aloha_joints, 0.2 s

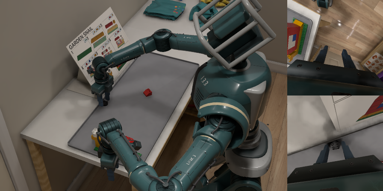R joints 80 20 -94 57 -94 79 -125, 585 -152 25, -1 0 -100, -30 -95 0, 41. L joints 95 73 -96 120 90 -88 -131, 381 315 140, 0 1 -100, -4 100 1, 46. Torso joints 356. Base. Camera 73 1073 1188, 19 -73 -65, -97 -25 -1
[1.653, 1.268, -1.674, 2.087, 1.574, -1.541, -2.281, 0.42, 1.390, 0.351, -1.644, 1.001, -1.641, 1.370, -2.173, 0.37, 0.356, 0.000, 0.000, 0.000]

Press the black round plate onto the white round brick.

[1.653, 1.268, -1.675, 2.087, 1.574, -1.540, -2.282, 0.42, 1.374, 0.345, -1.648, 0.987, -1.648, 1.352, -2.180, 0.37, 0.356, 0.000, 0.000, 0.000]
